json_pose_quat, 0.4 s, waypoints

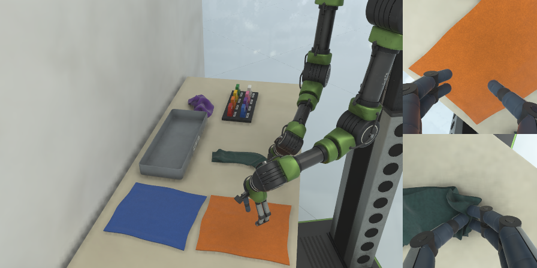R 309 6 19, 1 -2 -100, -29 96 -2, 0, tips 0 -10 145, 12 4 146, -12 5 147. L 474 303 117, 0 0 -100, 41 -91 0, 52, tips 0 35 145, 12 -34 147, -12 -34 147. Base. Camera 718 1218 1080, -7 -83 -55, -99 11 -4
{"right": {"position": [0.309, 0.006, 0.019], "rotation": [0.004, -0.147, 0.989, -0.009], "gripper": 0.000, "thumb": [0.000, -0.010, 0.145], "index": [0.012, 0.004, 0.146], "middle": [-0.012, 0.005, 0.147]}, "left": {"position": [0.474, 0.303, 0.117], "rotation": [0.000, 0.978, 0.210, 0.000], "gripper": 0.052, "thumb": [0.000, 0.035, 0.145], "index": [0.012, -0.034, 0.147], "middle": [-0.012, -0.034, 0.147]}, "base": [0.000, 0.000, 0.000]}

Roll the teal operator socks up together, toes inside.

{"right": {"position": [0.309, 0.006, 0.035], "rotation": [-0.006, -0.141, 0.990, 0.020], "thumb": [0.000, 0.002, 0.139], "index": [0.012, -0.005, 0.142], "middle": [-0.012, -0.005, 0.142]}, "left": {"thumb": [0.000, 0.036, 0.145], "middle": [-0.012, -0.033, 0.147]}}
